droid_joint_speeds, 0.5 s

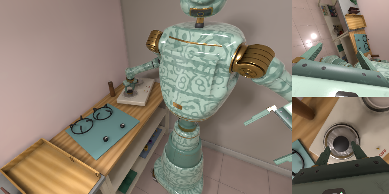R joints -49 17 48 100 54 -78 -95, -5 -611 101, -5 -27 -96, -98 18 0, 67. L joints -35 45 67 140 -108 105 -27, 260 368 463, 53 -52 -67, -31 -85 41, 110. Torso joints 492. Base. Camera 686 335 842, -56 -59 -58, -70 71 -6

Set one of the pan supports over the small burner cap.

[0.17, 0.24, -0.19, 0.21, 0.00, -0.27, 0.04, 0.53, 0.00, 0.00, 0.00, 0.00, 0.00, 0.00, 0.00, 0.00, 0.000, 0.000, 0.000, 0.000]
